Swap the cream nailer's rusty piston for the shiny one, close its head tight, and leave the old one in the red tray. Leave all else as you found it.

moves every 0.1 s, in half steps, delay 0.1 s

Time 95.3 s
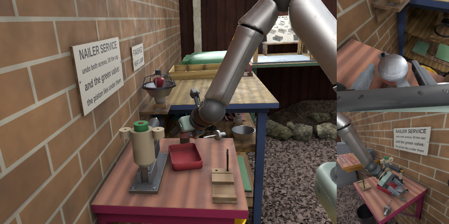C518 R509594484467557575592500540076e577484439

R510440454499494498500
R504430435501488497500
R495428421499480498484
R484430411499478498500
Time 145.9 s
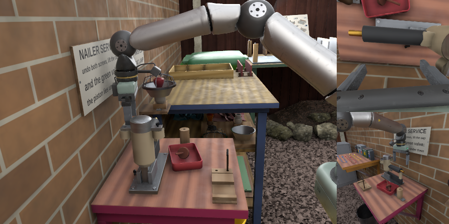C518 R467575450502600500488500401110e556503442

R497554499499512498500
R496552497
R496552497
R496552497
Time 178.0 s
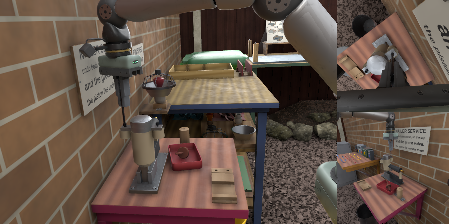C518 R468551426500600500421500562004e553490397

hold
R500498500
R498488501499494498500
R496488502500452500500
R494496501500408500500
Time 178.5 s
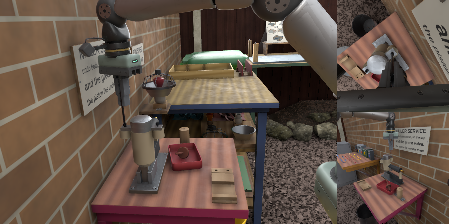C518 R467549426500600500413500549004e553490398

R494500501500388500500
R494500501500384500500
R495498498500386500500
R494500497500386500500
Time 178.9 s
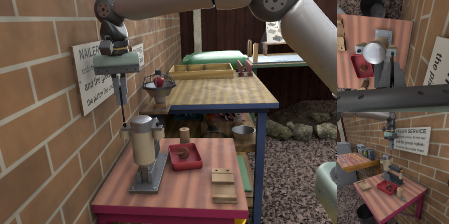C518 R466549426500600500406500465004e553490402

R494500497500384500500
R494500494500384500500
R496502493500386500500
R498500492500386500500
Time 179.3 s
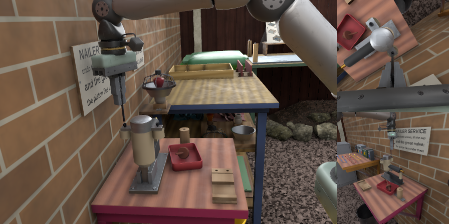C518 R465549425500600500468500405004e554490406

R499500494500384500500
R501500493500384500500
R503500494500386500500
R504500495500386500500
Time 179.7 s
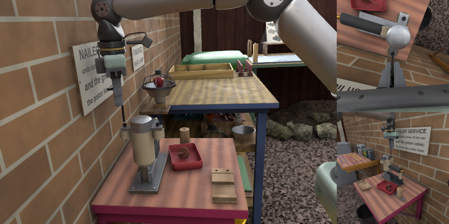C518 R465549423500600500544500410004e555490410

R504500495500384500500
R506500494500384500500
R508500498500384500500
R507500501500386500500
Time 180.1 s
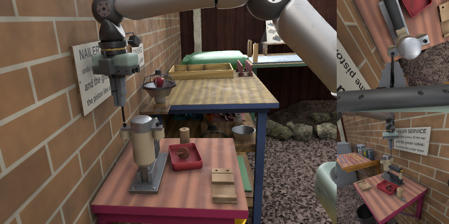C518 R466549422500600500599500488004e556489414

R507500501500386500500
R505500502500392500500
R504510503500434500500
R500520500500486500500
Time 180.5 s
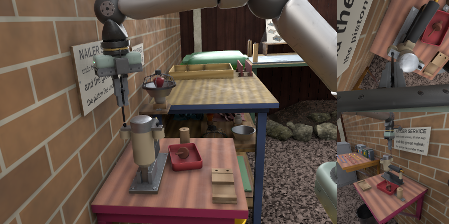C518 R467550423500600500582500557004e558489418

R496514497500546500500
R495510498500592500500
R493510499500612500500
R491510500500618500500
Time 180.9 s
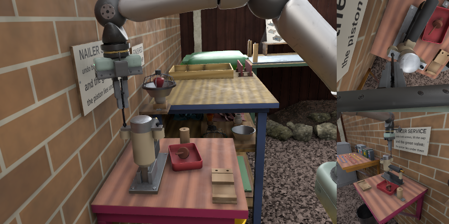C518 R467551422500600500600500504004e557489415

R492510502499618498500
R493510504500618500500
R494510506500618500500
R494510506500618500500
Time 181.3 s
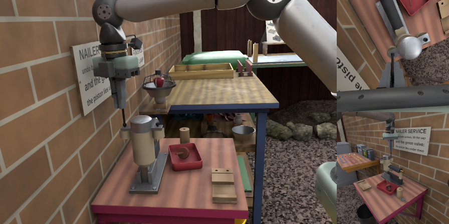C518 R465551423499600500566500425004e555490411

R497510506500618500500
R498510508500618500500
R499510507499618498500
R499510507499618498500
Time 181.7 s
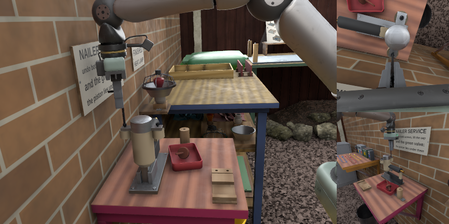C518 R465551424499600500495500400004e554490407

R503510505502618499500
R503510505502618499500
R505510504500618500500
R506510503500618500500
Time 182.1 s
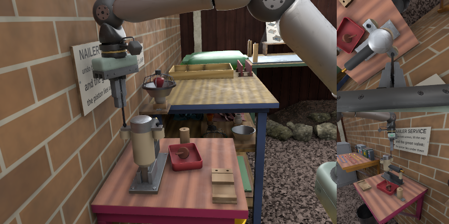C518 R466551426500600500413500450004e553490403

R505510502500618500500
R507510501499618498500e496504471
R506510499499618498500e496504471
R505508497502610499500
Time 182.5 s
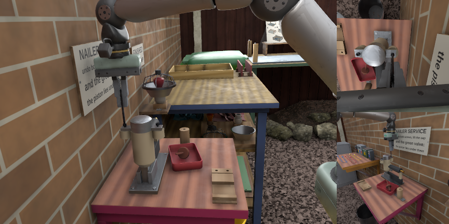C518 R467551426500600499403500525004e553490398

R504498498502568499500
R500488500502516499500
R496486502500458500500
R494494501500410500500
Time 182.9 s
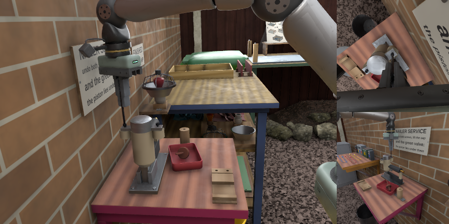C518 R467549426500600501417500556004e553490397

R494500501500390500500
R494502501500388500500
R493500499500388500500
R494500497499386498500
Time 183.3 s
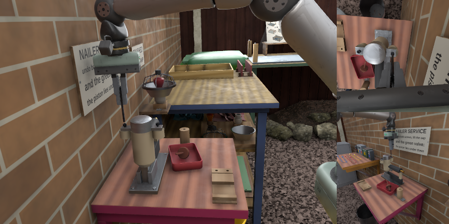C518 R466549426500600501403500477004e553490402

R495500496500386500500
R495502496500386500500
R496500493500386500500
R496500493500388500500
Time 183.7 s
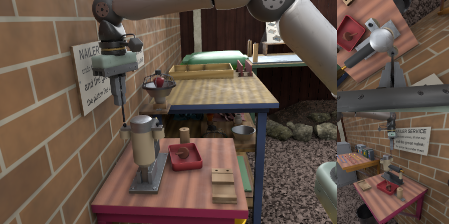C518 R465549425500600500466500406004e553490406

R499500494500388500500
R501500493500386500500
R503500494500386500500
R503500494500388500500
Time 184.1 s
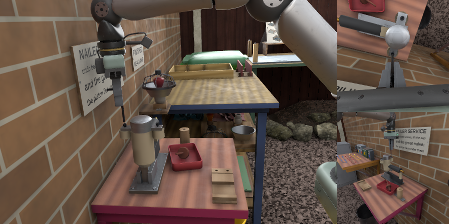C518 R465549423500600500540500408004e554490409

R504500495500386500500
R505500497500386500500
R508500498500388500500
R508500498500386500500
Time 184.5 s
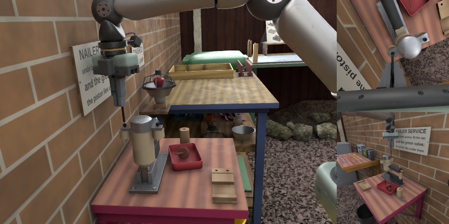C518 R466549422500600500596500471004e556489413

R507500501500386500500
R505500502500394500500
R503500501500436500500
R502500499500478500500
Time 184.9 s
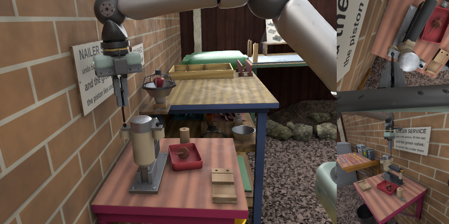C518 R467549422500600500587500549004e557489417

hold
hold
R501510502
R500518500500508500500
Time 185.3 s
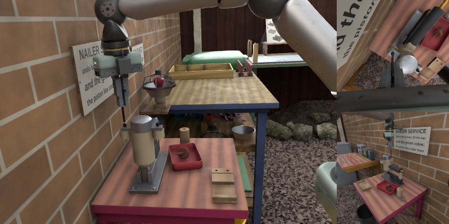C518 R467549422500600500585500552004e558489417

R497514499500548500500
R495510498500592500500
R493510499499612498500
R492510502499614498500
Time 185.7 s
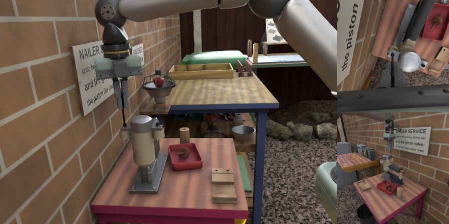C518 R466551422500600500600500497004e556489414

R493510504500614500500
R493510504500616500500
R494510506500616500500
R495510507499614498500
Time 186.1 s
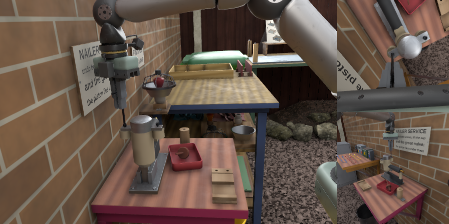C518 R465551423499600500571500429004e555490410

R497510506500614500500
R499510507502616499500
R499510507502616499500
R502510508499616498500
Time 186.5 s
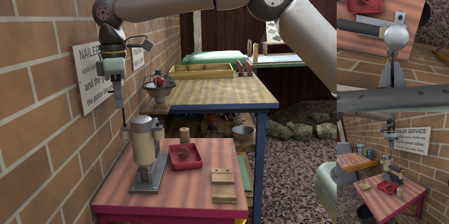C518 R465551424499600500480500402004e554490407

R504510507499614498500
R504510507501614497500
R505510504501616497500
R506510503502616499500
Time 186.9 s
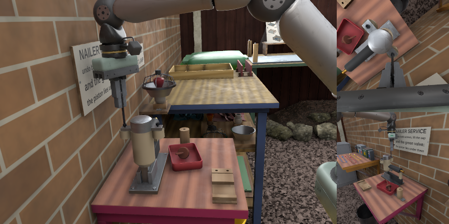C518 R465551426500600500418500443004e553490403

R507510501502614499500
R507510501502616499500e498502471
R506510499499616498500e496504471
R505508497499606498500
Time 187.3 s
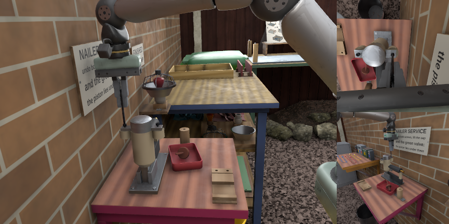C518 R467551426500600500407500536004e553490398

R504498498502566499500
R502488499502516499500
R498486501500458500500
R495494503500410500500
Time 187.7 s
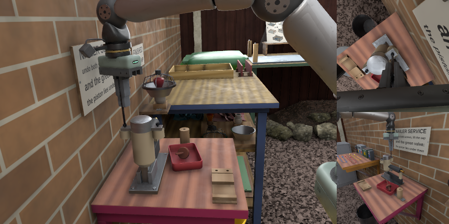C518 R468549426500600500417500556004e553490397

R492500502500390500500
R493502499500386500500
R493500499500386500500
R492500498500388500500
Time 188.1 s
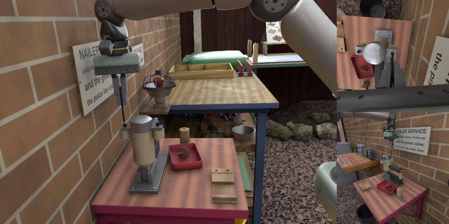C518 R466549426500600500403500476004e553490402

R494500497500388500500
R497500495500386500500
R497500495500386500500
R496502493500388500500
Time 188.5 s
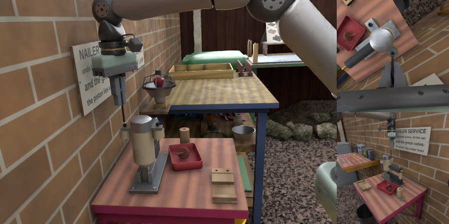C518 R465549425500600500456500410004e553490406

R498502492500388500500
R501500493500386500500
R503498494500386500500
R504500495500386500500
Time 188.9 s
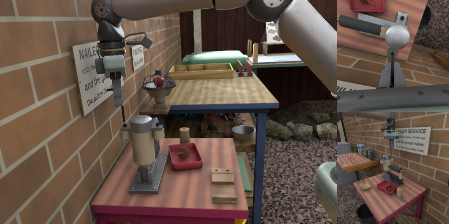C518 R465549423500600500540500408004e554490409

R504500495500386500500
R506500494500388500500
R507500496500388500500
R507500501500386500500
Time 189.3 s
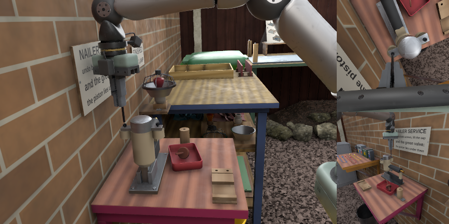C518 R466549422500600500596500471004e556489413

R507500501500386500500
R507500501500394500500
R503510501500434500500
R501520502500486500500
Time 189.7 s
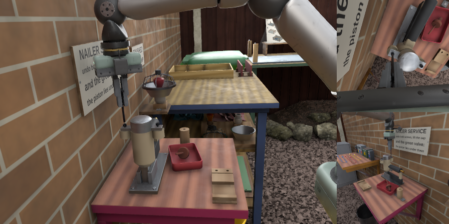C518 R467550423500600500587500549004e557489417

R497516499500546500500
R495510498500592500500
R493510499499612498500
R492510502499616498500
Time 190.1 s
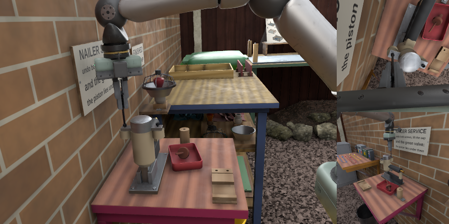C518 R467551422500600500600500509004e557489414

R492510502500616500500
R493510504500616500500
R494510506500616500500
R495510507499616498500
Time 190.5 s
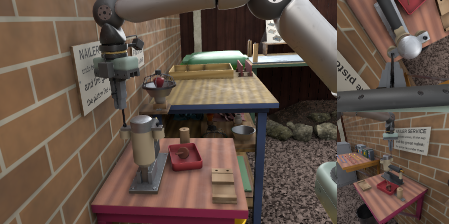C518 R465551423499600500571500429004e555490410

R497510506499616498500
R499510507500616500500
R499510507502616499500
R501510506501616497500
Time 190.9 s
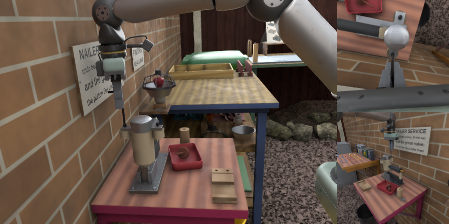C518 R465551424499600500491500400004e554490406

R504510507499616498500
R506510506500616500500
R505510504502616499500
R506510503501616497500
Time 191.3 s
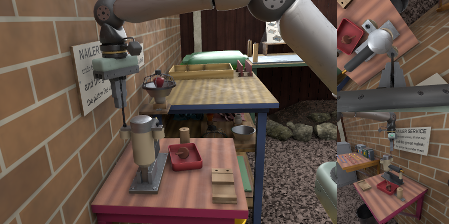C518 R465551426499600500418499443004e553490403

R505510502499616498500e497504472
R507510501500616500500
R506510499502616499500
R505510497501608497500
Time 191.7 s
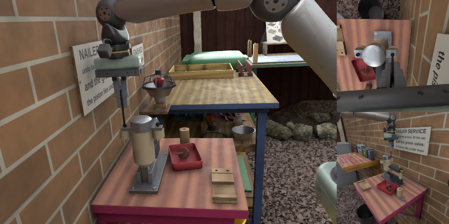C518 R467551426499600500407499536004e553490397

R504510498501568497500
hold
R500508500500506500500
hold
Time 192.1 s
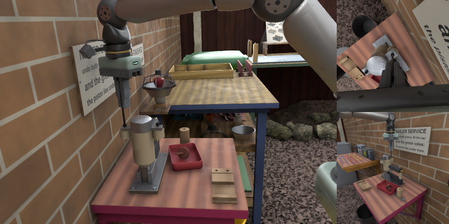C518 R468551426500600500421500561004e553490396

hold
R500498500
R500488500502494499500
R496486502502452499500
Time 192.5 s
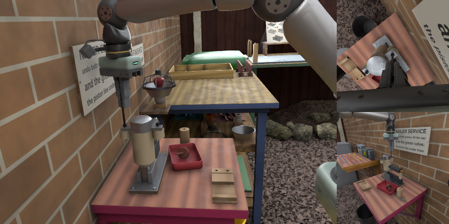C518 R468551426500600500421500561004e553490396

R495494503500408500500
R492500502500390500500
R493500499500388500500
R493500499500388500500
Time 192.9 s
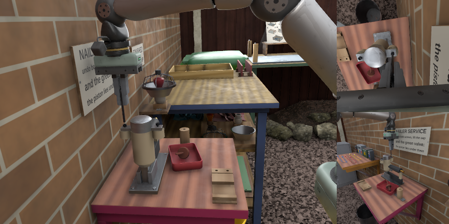C518 R466549426500600501400500498004e553490400

R495500498500386500500
R495500496500386500500
R494500494500386500500
R494500494500386500500
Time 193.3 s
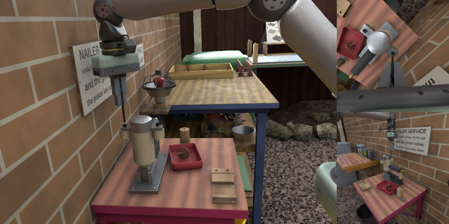C518 R465549425500600500437500422004e553490404

R496500493500388500500
R499502494500388500500
R502500495500386500500
R503500494500386500500
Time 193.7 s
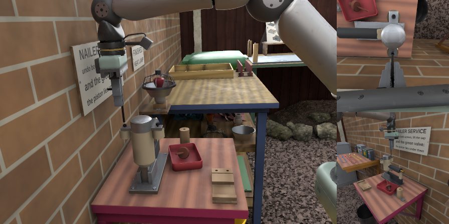C518 R465549424499600500519500402004e554490408

R503500494500386500500
R506500494500386500500
R507500496500388500500
R505500497500388500500
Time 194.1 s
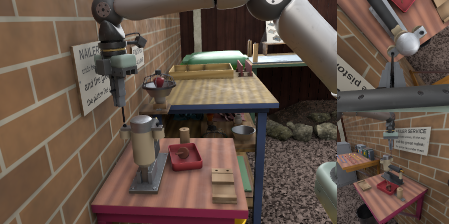C518 R466549423500600499588500452004e556489412

R506500499500386500500
R507500501500386500500
R507500501500394500500
R504510500500436500500
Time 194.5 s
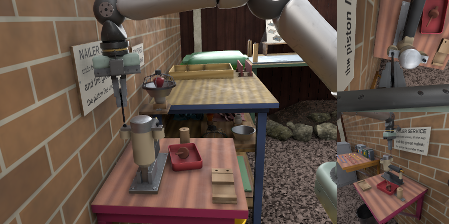C518 R467550422501600500590500544004e557489416

R501520502500486500500
R497516499500544500500
R495508498500592500500
R493508499500612500500
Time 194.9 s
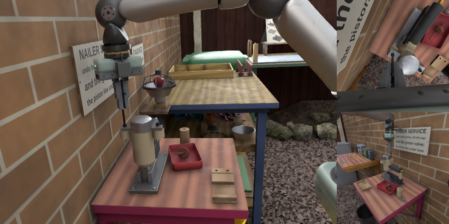C518 R467551422500600500595500530004e557489415

R492508502500616500500
R492508502499616498500
R493508504499616498500
R494508506500616500500
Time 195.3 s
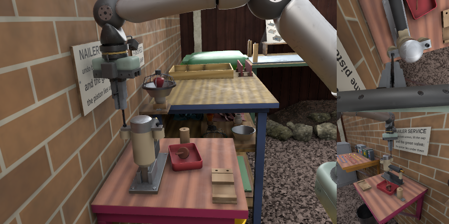C518 R465551423500600500584500446004e555490411

R497508506500616500500
R497508506500616500500
R498510508501616497500
R499510507501616497500e491506475
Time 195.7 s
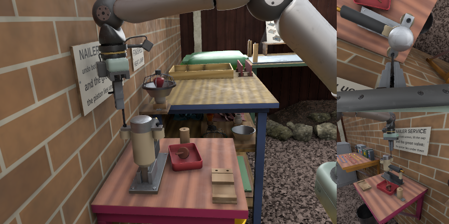C518 R465551424499600500513500401004e554490407

R502510508500616500500e495502473
R504508507500616500500e498502479
R504508507501616497500
R505508504501616497500
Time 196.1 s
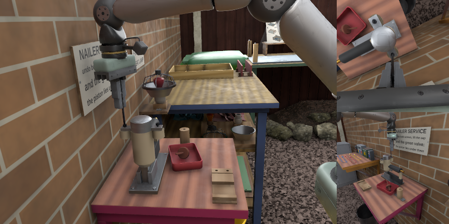C518 R465551425499600499433499426004e553491403

R506508503502616499500
R507508501502616499500
R507508501502616499500
R506508499500616500500
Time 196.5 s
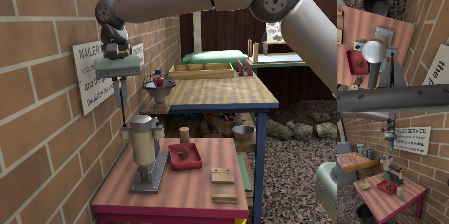C518 R467551426500600500400500504004e553491398

R505508497500608500500
R504496498501568497500
R500488500501518497500
R496488502500458500500
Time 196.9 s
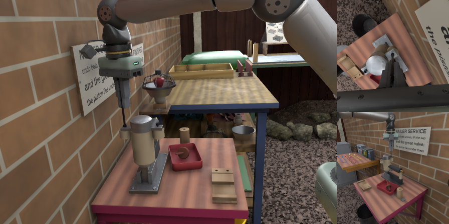C518 R467551426501600500421500561004e553491396

R495494503498410501500
R494500501500390500500
R494500501500386500500
R493500499500386500500
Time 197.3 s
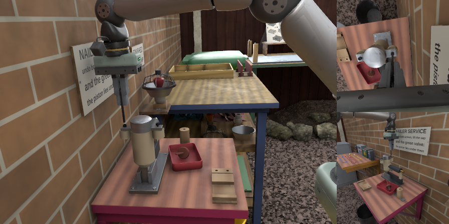C518 R466550426500600500400500498004e553491400

R495500498500388500500
R494500494500386500500
R494500494500386500500
R495500496500388500500
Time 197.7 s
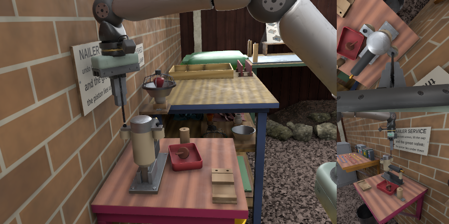C518 R465550425500600500437500422004e553491404

R499500494500388500500
R501500493500386500500
R501500493500386500500
R501500493500388500500
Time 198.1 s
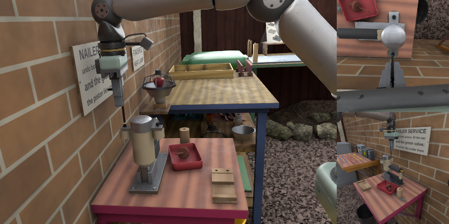C518 R465550424500600500519500402004e554490408

R503500494500386500500
R504500495500386500500
R505500497500388500500
R508500498500386500500
